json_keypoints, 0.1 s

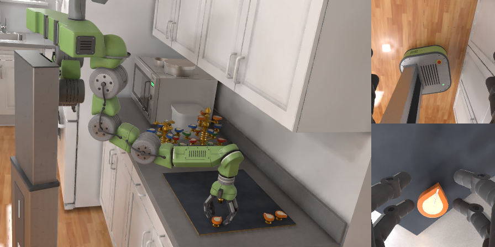R 418 -516 39, 0 0 -100, 49 -87 0, 46, tips 18 -31 147, 18 31 147, -18 31 147, -18 -31 146. L 164 532 128, 0 0 -100, 98 -21 0, 126, tips 18 74 147, 18 -74 147, -18 -74 147, -18 74 147. Base. Camera -548 -1490 893, 57 74 -35, 81 -57 13
{"right": {"points": [418.4, -516.2, 159.2, 401.8, -487.8, 39.1, 434.4, -544.9, 39.2], "thumb": [18.4, -30.9, 146.6], "index": [18.4, 30.9, 146.7], "middle": [-18.4, 31.1, 146.6], "ring": [-18.4, -31.0, 146.2]}, "left": {"points": [163.9, 531.7, 247.5, 235.4, 516.6, 127.5, 92.4, 546.8, 127.5], "thumb": [18.4, 74.0, 146.6], "index": [18.4, -74.1, 146.5], "middle": [-18.4, -74.1, 146.5], "ring": [-18.4, 74.1, 146.5]}, "base": [0.0, 0.0, 0.000]}

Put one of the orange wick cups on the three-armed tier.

{"right": {"points": [418.6, -516.1, 155.6, 402.4, -487.8, 35.5, 434.9, -545.0, 35.7], "index": [18.4, 31.0, 146.7], "middle": [-18.4, 31.3, 146.5], "ring": [-18.4, -31.1, 146.2]}, "left": {"points": [163.8, 531.8, 247.6, 235.3, 516.5, 127.6, 92.4, 546.7, 127.6]}, "base": [0.0, 0.1, 0.000]}
